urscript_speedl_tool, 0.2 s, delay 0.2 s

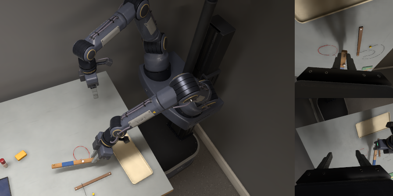R -132 988 774, 11 99 -4, 32 -8 -94, 76. L -108 1167 525, -44 87 -24, 25 -13 -96, 17. Camera 1240, 9 80 60, 99 -11 0

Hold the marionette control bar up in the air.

speedl(in_tool([-0.087, 0.081, 0.002, -0.29, 0.24, 0.88]), a=5) # right
rq_move(144) # right
speedl(in_tool([-0.037, 0.021, -0.117, 0.23, -0.15, 0.82]), a=5) # left
rq_move(255) # left
